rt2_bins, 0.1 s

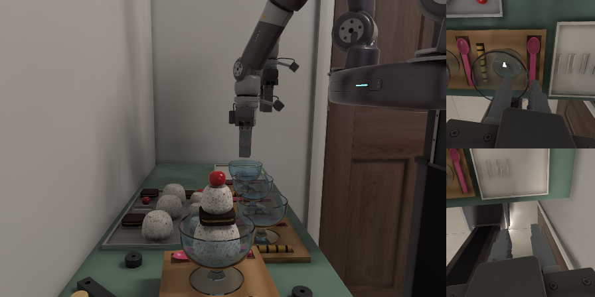R 274 -334 220, 0 0 -100, 11 -99 0, 30. L 357 -160 107, 2 7 -100, -19 -98 -7, 26. Base. Camera 448 701 272, -3 -98 -18, -100 3 1

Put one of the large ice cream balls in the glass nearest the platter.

0 128 128 128 128 128 128 173 141 143 129 126 129 124 128 128 128 128
